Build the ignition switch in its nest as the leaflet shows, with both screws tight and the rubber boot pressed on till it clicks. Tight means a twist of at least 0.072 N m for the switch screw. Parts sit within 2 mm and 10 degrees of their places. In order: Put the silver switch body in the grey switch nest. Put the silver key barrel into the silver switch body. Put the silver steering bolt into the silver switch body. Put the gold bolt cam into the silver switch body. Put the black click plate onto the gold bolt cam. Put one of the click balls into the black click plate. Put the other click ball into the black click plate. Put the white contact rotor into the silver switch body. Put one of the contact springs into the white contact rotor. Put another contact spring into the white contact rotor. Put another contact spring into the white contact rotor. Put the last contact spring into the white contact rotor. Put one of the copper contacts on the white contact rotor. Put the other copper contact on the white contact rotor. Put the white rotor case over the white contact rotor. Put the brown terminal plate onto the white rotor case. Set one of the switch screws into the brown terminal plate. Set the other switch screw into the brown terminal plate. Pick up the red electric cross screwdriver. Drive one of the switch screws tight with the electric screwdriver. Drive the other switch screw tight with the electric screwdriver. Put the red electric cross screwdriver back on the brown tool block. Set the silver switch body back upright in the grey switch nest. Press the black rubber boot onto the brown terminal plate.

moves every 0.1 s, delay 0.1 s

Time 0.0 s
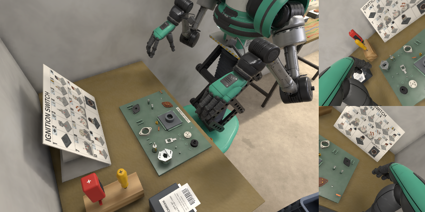C548 R498627449499600499409499458096t515488623i521606624m504606625r487607622l472604602e540642512 L542622356501600500591499542096t515512623i521394624m504394625r487393622l472396602e626627382

hold
B500503501
B499509502
B498519505
B496528507
B495537509
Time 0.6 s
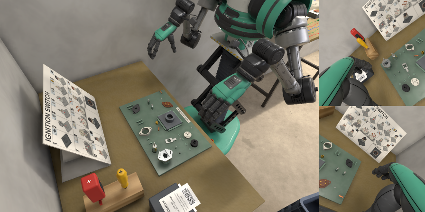C548 R502627443500600499410499457096t515488623i521606624m504606625r487607622l472604602e544642505 L547622350501600500590499544096t515512623i521394624m504394625r487393622l472396602e631627376

B494543511
B494547512
B494549512
B494549512
B494546512
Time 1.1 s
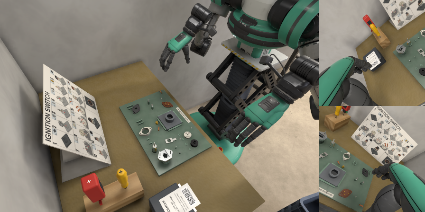C548 R517627418500600499412499453096t515488623i521606624m504606625r487607622l472604602e556642483 L566622328501600500588499547096t515512623i521394624m504394625r487393622l472396602e648627358

B494542511
B495536509
B497528507
B498517504
B499508502
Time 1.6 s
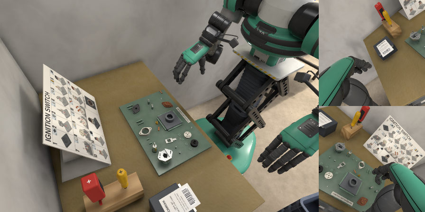C548 R529627401499600500413499451096t515488623i521606624m504606625r487607622l472604602e565642468 L580623312501600501587499550096t515512623i521394624m504394625r487393622l472396602e661627346

hold
hold
hold
L501500499
hold
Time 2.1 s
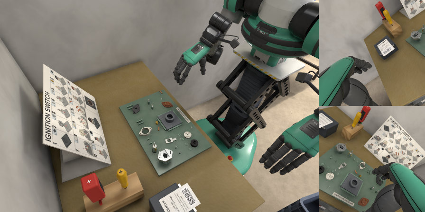C548 R529627402500600499413499451096t515488623i521606624m504606625r487607622l472604602e565642468 L580622313501600500587499550096t515512623i521394624m504394625r487393622l472396602e662627345

hold
hold
hold
R500499500 L500499500
Re504504493 Le498503497
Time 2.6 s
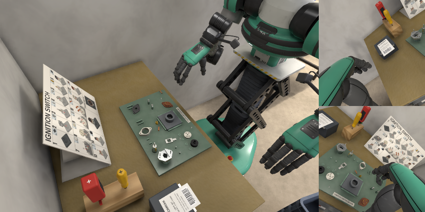C548 R529627402500600499413499451096t515488623i521606624m504606625r487607622l472604602e565642468 L580622313501600500587499550096t515512623i521394624m504394625r487393622l472396602e662627345

Re512507486 Le497505496
Re516509484 L500501500
R500499500
Re505502495
hold
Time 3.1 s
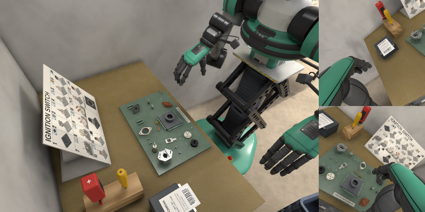C548 R529627401500600500413499451096t515488623i521606624m504606625r487607622l472604602e570645463 L580622313501600500587499550096t515512623i521394624m504394625r487393622l472396602e660629344

hold
hold
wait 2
Li499500500m500504500
Li498500500m500524497r500516501l500505502
Li496500500m501550480r500543492l502529507
